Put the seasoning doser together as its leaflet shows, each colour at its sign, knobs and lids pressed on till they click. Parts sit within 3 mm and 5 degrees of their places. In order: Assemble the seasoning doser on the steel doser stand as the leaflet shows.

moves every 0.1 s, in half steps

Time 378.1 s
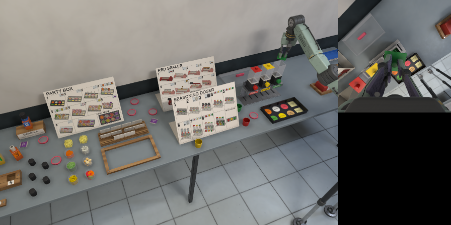C547 R686747619503599513596500471014e717724537

hold
hold
R500500500500494500500
R502500501497486501500
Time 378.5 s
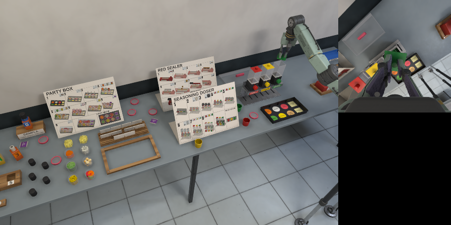C547 R686747619503599513596500472014e717724537

R502502501497476501500
R502502501497470501500
R501502498496466500500
R503502499494466501500
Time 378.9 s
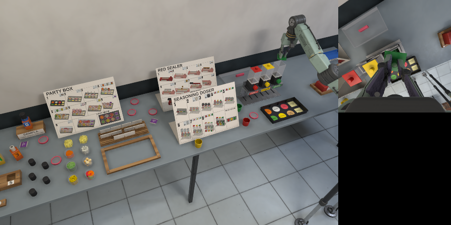C547 R686747619501599510600500493014e718724537

R503504499494466501500
R503504499493466500500
R501504498492466497500
R502506501494466498500
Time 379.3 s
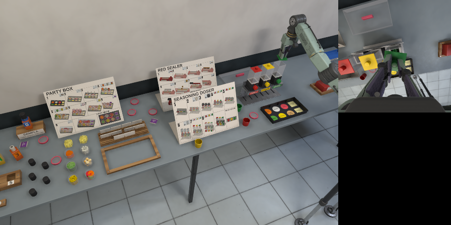C547 R687748619499600506598500518014e720724540

R502508501494466498500
R503508499494468498500e511500512
R503514499497470498500e503496502
R500518500498476499500e495502497
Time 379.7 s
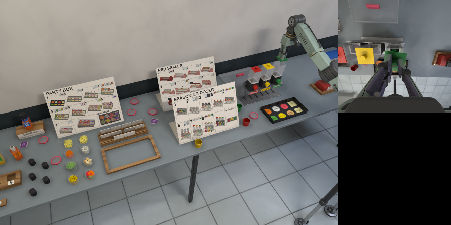C547 R687750620500600502591500540014e722724542

R500522500498484499500
R502522501498492499500
R500514500
hold
